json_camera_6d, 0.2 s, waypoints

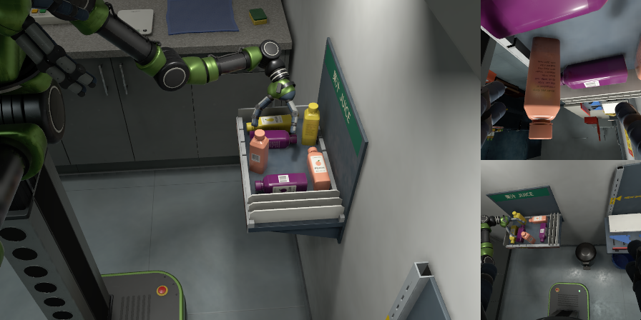R -233 -166 687, 61 33 72, 20 82 -54, 126, tips 0 -75 146, 12 74 147, -12 74 147. L 108 -111 1525, -21 98 2, 93 21 -29, 111, tips 0 65 146, 12 -63 147, -12 -64 147. Base. Camera 2090, 0 -69 -73
{"right": {"position": [-0.233, -0.166, 0.687], "rotation": [0.766, -0.472, -0.437, 0.198, 0.819, -0.538], "gripper": 0.126, "thumb": [0.000, -0.075, 0.146], "index": [0.012, 0.074, 0.147], "middle": [-0.012, 0.074, 0.147]}, "left": {"position": [0.108, -0.111, 1.525], "rotation": [0.288, 0.042, 0.957, 0.935, 0.206, -0.290], "gripper": 0.111, "thumb": [0.000, 0.065, 0.146], "index": [0.012, -0.063, 0.147], "middle": [-0.012, -0.064, 0.147]}, "base": [0.000, 0.000, 0.000]}

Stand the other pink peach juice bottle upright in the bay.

{"right": {"position": [-0.233, -0.166, 0.686], "rotation": [0.765, -0.473, -0.438, 0.199, 0.819, -0.538], "gripper": 0.126, "thumb": [0.000, -0.075, 0.146], "index": [0.012, 0.074, 0.147], "middle": [-0.012, 0.074, 0.147]}, "left": {"position": [0.153, -0.127, 1.500], "rotation": [0.225, -0.083, 0.971, 0.973, 0.080, -0.218], "gripper": 0.112, "thumb": [0.000, 0.065, 0.145], "index": [0.012, -0.064, 0.147], "middle": [-0.012, -0.064, 0.146]}, "base": [0.000, 0.000, 0.000]}
